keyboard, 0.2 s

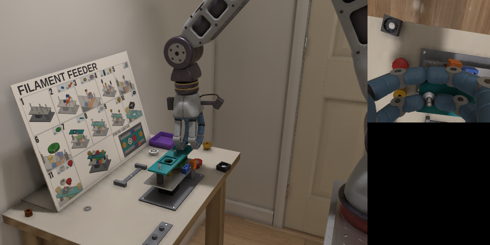R 17 405 831, 7 100 -2, -28 0 -96, 0, tips 18 -9 130, 18 4 130, -18 14 131, -18 -14 131. Base. Camera 495, 0 37 93, 100 1 0

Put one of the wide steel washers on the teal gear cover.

-
